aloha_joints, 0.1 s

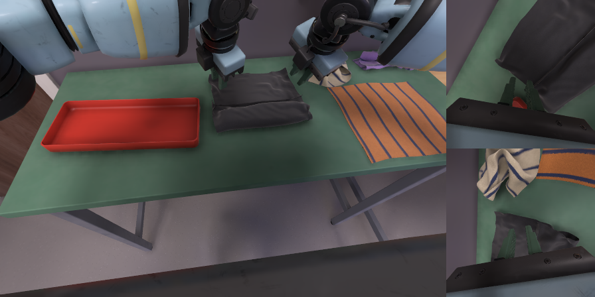R joints 127 46 -90 98 -106 80 -62, 625 -253 63, 39 -4 -92, -83 -44 -33, 22. L joints 133 0 -98 66 86 -79 4, 627 -49 68, 31 -1 -95, -85 -44 -27, 22. Torso joints 312. Base. Head -7 56. Camera 214 -9 380, 55 -7 -83, -12 -99 0
[2.321, -0.007, -1.711, 1.150, 1.501, -1.373, 0.062, 0.20, 2.221, 0.800, -1.579, 1.711, -1.858, 1.393, -1.082, 0.20, 0.312, 0.000, 0.000, 0.000, -0.121, 0.979]

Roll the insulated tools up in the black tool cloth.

[2.320, 0.001, -1.717, 1.154, 1.478, -1.345, 0.203, 0.20, 2.233, 0.793, -1.602, 1.706, -1.886, 1.368, -1.206, 0.20, 0.312, 0.000, 0.000, 0.000, -0.121, 0.979]
